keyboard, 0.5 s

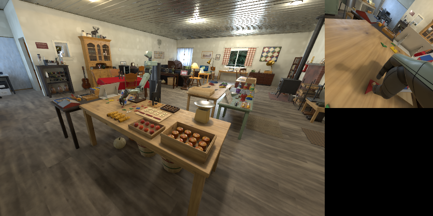R -621 711 1829, -1 100 0, -81 -1 58, 10, tips 19 36 149, 21 77 150, 8 52 90, -14 49 79. Base. Camera 756, 1 38 92, 100 -3 0

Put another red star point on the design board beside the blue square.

> f16
